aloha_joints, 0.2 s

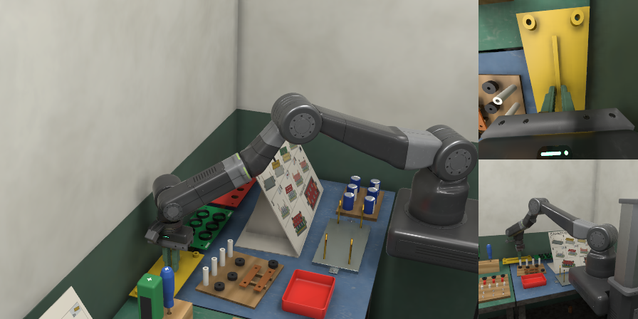R joints -32 80 36 0 64 -58, 703 326 817, 0 0 -100, 100 0 0, 11. Torso joints 538. Base. Camera 108 1512 1766, 29 -85 -43, -94 -33 2
[-0.558, 1.391, 0.632, 0.004, 1.120, -1.015, 0.10, 0.538, 0.000, 0.000, 0.000]

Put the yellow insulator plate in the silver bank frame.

[-0.558, 1.391, 0.633, 0.004, 1.120, -1.015, 0.00, 0.538, 0.000, 0.000, 0.000]
